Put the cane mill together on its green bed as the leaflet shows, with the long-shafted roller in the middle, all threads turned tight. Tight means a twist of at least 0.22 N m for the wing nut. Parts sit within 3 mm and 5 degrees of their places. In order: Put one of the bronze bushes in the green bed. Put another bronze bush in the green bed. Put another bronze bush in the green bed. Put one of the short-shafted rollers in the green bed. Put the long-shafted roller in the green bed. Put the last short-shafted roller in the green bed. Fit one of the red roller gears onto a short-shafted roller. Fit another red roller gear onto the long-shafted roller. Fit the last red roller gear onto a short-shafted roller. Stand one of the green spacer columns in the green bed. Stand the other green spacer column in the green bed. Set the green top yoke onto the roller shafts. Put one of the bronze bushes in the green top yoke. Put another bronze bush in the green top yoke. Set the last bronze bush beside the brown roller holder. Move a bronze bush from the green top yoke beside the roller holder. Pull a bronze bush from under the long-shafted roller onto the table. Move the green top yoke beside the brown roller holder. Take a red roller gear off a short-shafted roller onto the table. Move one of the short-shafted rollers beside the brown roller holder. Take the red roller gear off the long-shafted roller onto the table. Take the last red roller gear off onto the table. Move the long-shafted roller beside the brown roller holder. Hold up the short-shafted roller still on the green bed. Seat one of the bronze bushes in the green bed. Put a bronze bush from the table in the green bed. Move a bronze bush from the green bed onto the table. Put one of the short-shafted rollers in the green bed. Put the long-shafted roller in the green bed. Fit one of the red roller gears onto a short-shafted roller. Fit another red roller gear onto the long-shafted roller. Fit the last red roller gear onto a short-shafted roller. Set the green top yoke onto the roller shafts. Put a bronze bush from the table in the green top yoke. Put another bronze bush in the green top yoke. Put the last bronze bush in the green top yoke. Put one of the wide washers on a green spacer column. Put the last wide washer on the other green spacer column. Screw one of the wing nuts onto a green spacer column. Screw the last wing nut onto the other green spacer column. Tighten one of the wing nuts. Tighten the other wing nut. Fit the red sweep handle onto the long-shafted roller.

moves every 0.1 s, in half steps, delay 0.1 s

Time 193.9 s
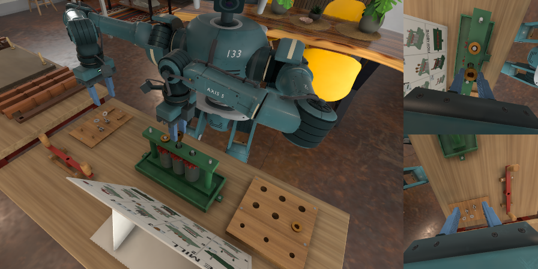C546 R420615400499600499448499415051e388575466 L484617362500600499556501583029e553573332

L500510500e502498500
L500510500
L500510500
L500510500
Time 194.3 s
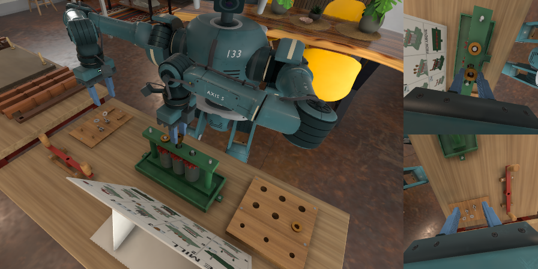C546 R420615400500600499448499415051e388575466 L484619362500600499556501583029e553574332

L500510500500492502500
L500510500500480502500
L500510500500470500500
L500510500500466500500
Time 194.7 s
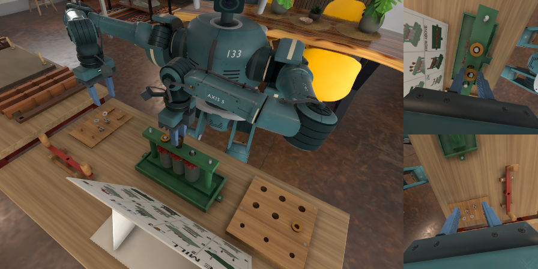C546 R420615400499600499448499415051e388575466 L484622362499600499548501588029e553575332

L500508500502464500500
L500508500502464500500
L500510500500464500500
L500510500500464500500
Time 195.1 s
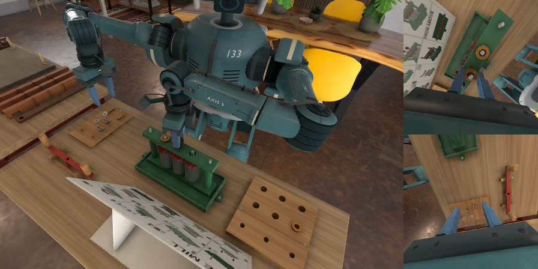C546 R420615400499600499448499415051e388575466 L484624362499600500523501597029e554575332

L500510500500472500500
L500510500500484500500
L500510500500494500500
L500510500500498500500
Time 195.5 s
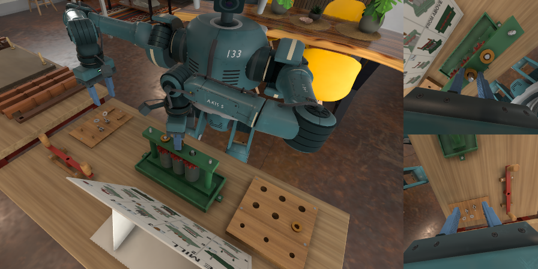C546 R420615400499600499448499415051e388575466 L484626362499600499505501600029e554576331

L500510500
L500508500
L500506500
hold
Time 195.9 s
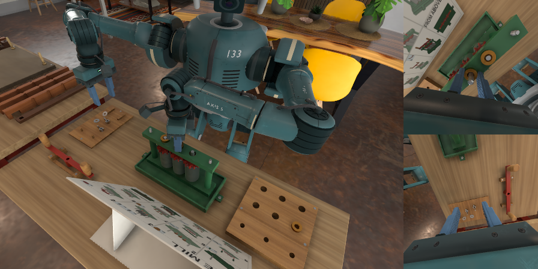C546 R420615400499600499448499415051e388575466 L484628362499600499505501600029e554577331

hold
L500500500
hold
hold
hold
L500500500500500500512
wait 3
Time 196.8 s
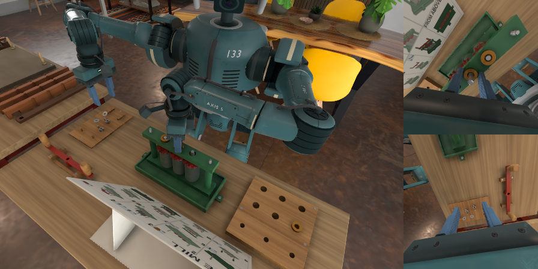C546 R420615400500600499448499415051e388575466 L484628362499600499505501600040e554577331

L500496500
L500486500
L500472500500500500503
L500458500
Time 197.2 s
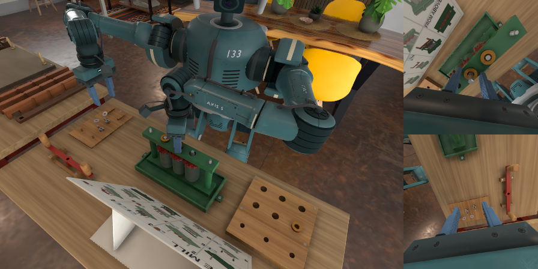C546 R420615400499600499448499415051e388575466 L484627362499600499505501600041e554577331

L502454500
L510464496
L520478489
L531490483
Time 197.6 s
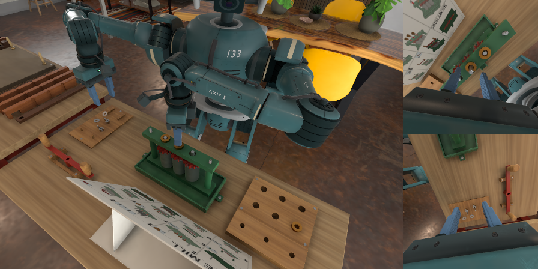C546 R420615400500600499448499415051e388575466 L485618361499600499505501600044e554572332

L543498476
L553506472
L563512468
L571520463
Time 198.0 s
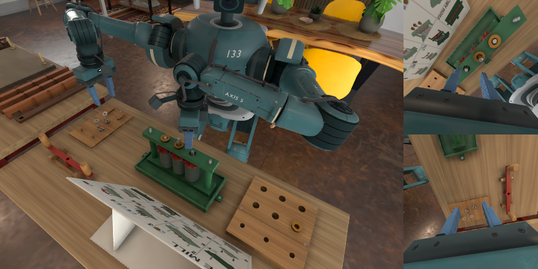C546 R420615400500600499448499415051e388575466 L494617357499600499505501600044e564573330

L579526459e590514505
L585532457500500498500
L588534455
L588538455
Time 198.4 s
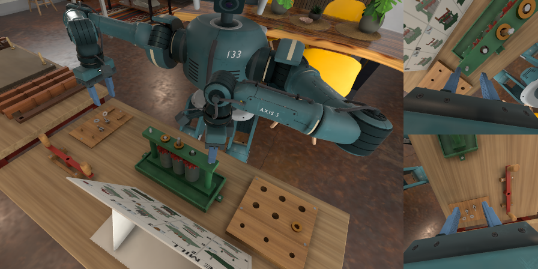C546 R420615400500600499448499415051e388575466 L510622348499600499505501600044e584577331

L588540455
L588542455
L586542455
L586544455
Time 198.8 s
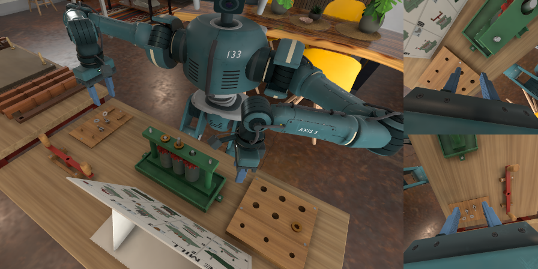C546 R420615400500600499448499415051e388575466 L530631338499600500505500600044e605584338

L586544455e572510551
L586544455e562504552
L584546455
L585548457
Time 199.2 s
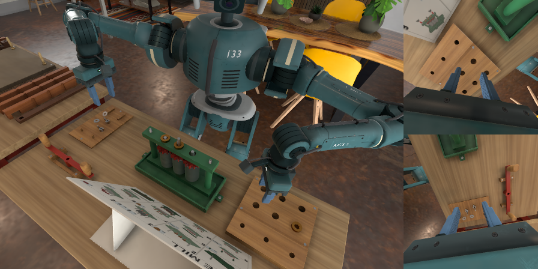C546 R420615400500600499448499415051e388575466 L548641328499600500505500600044e621587349

L585546457
L579542459498500498500
L567538466
L547530476
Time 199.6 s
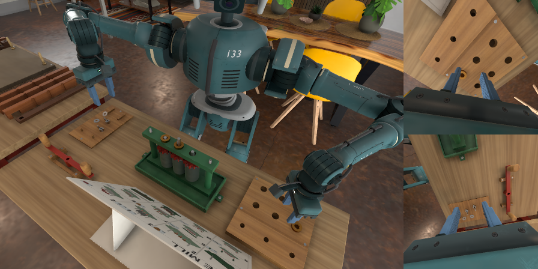C546 R420615400500600499448499415051e388575466 L566651319500600500505500600044e630589359

L529520485
L516514491
L506508496
hold
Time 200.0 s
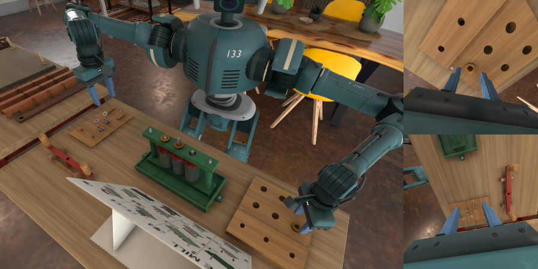C546 R420615400500600499448499415051e388575466 L574656315500600499505501600044e632589362

hold
hold
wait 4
L500514500
L500526500
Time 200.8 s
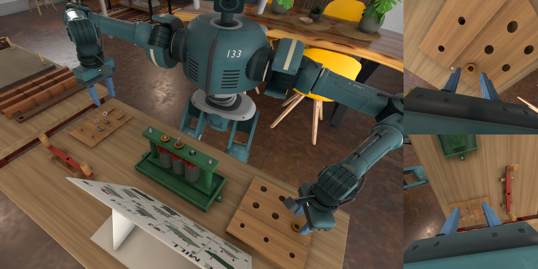C546 R420615400499600499448499415051e388575466 L574656315500600499505501600044e632589362

L500532500
L498530500
L500522500
L500512500
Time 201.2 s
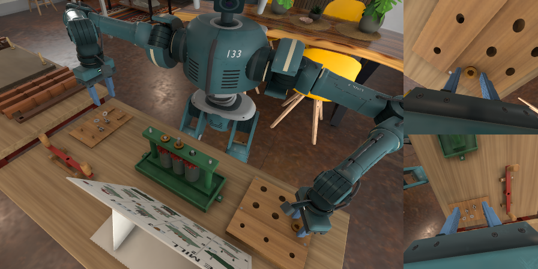C546 R420615400499600499448499415051e388575466 L574662315500600499505501600044e632590361

hold
L500502500
L500500500500500500460
L500500500500500500460
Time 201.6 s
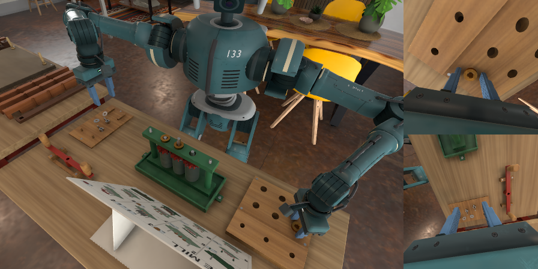C546 R420615400499600499448499415051e388575466 L574664315500600499505501600044e631591361

L500500500500500500460
hold
hold
hold
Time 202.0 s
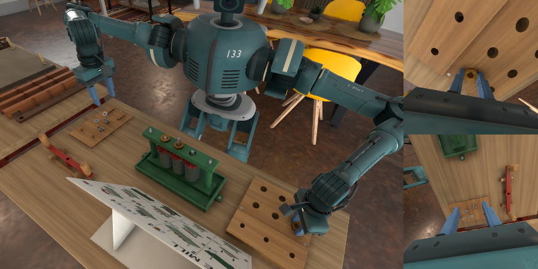C546 R420615400499600499448499415051e388575466 L574664315500600499505501600029e631591361

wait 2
L500488500
L500476500
L498468502
L492464502
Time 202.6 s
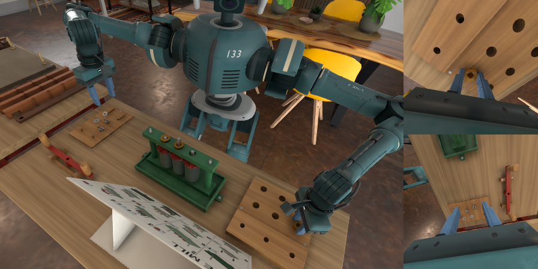C546 R420615400499600499448499415051e388575466 L574661315500600499505501600029e632590361

L480462509500504500500
L467460517500508500500
L449454526500512500500
L433448532500514500500e477490469
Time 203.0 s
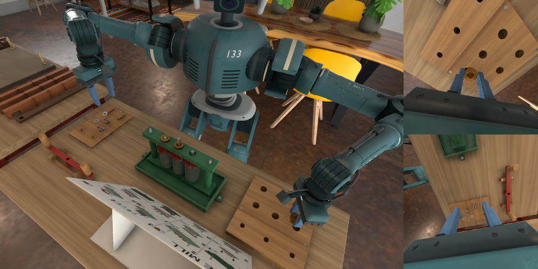C546 R420615400499600499448499415051e388575466 L568652318500600499509501600029e631589360

L423442537500516502500e471486463
L421442539500516500500
L421446541502516500500
L419446541502514500500
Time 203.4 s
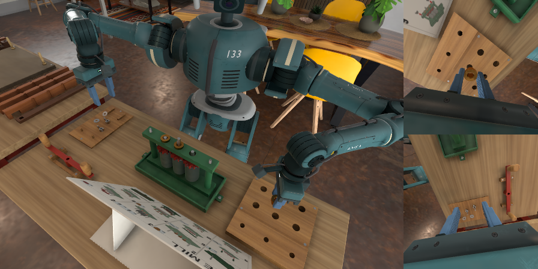C546 R420615400499600499448499415051e388575466 L552640326500600499521501598029e625587353

L419446541500514500500
L417446539500516502500
L417450539502516502500e426474455
L417452541500516500500e418468457
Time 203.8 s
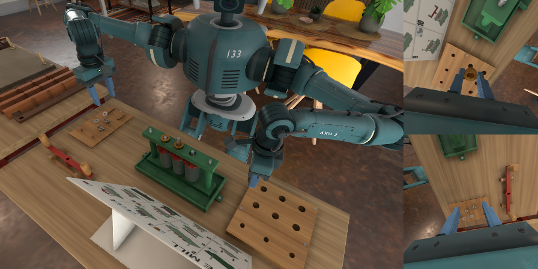C546 R420615400499600499448499415051e388575466 L535628335500600499532501595029e612584342

L417454541500514500500
L419456541500514500500
L425464537500514500500
L429470535500514502500
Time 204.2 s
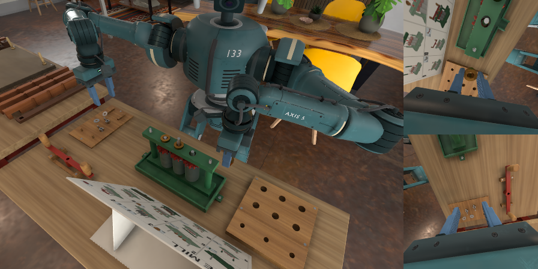C546 R420615400499600499448499415051e388574466 L517618343500600499542501591029e593577333

L437476530502514502500
L443482528500512502500
L449492526500510500500e442482498
L455498524500508500500
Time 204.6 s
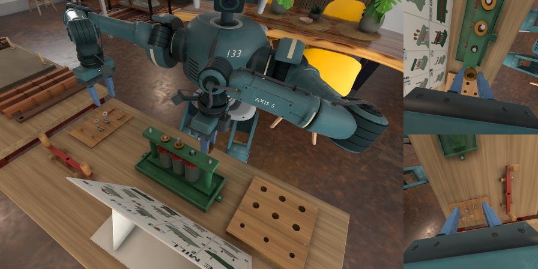C546 R420615400499600499448499415051e388574466 L504614350500600499550501586029e577574331

L463504517500508500500
L469510515500508502500
L478518511
L486522506500504500500
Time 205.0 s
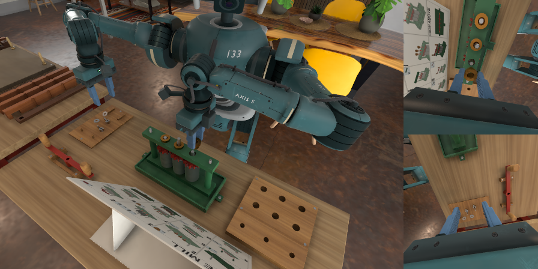C546 R420615400499600499448499415051e388575466 L496615354499600499555501583029e567572330

L494518502500502500500
L498512502
L500506500
hold
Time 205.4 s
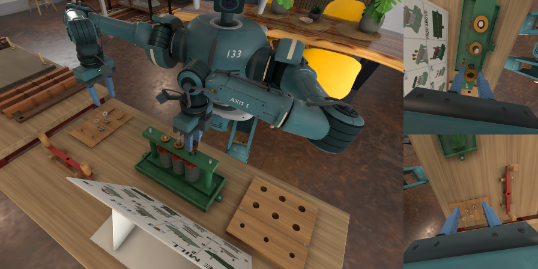C546 R420615400499600499448499415051e388575466 L495619355499600499556501583029e566574330

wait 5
L500500502
L500504504500500498500
L500508504
L500508502500496498500
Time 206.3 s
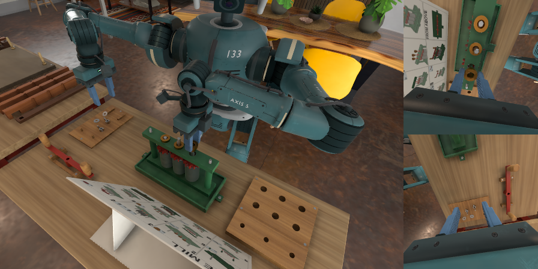C546 R420615400499600499448499415051e388575466 L495619355500600499556501583029e565575330

L500508500500488500500
L500510500500476500500
L500510500500468500500
L500510500500466500500
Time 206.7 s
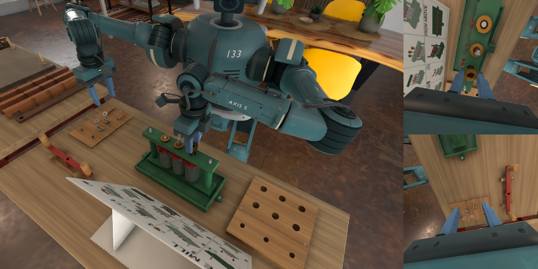C546 R420615400499600499448499415051e388575466 L495621355500600499548501588029e565575330

L500508500500464500500
L500508500500464500500
L500510500500466500500
L502510500500468500500
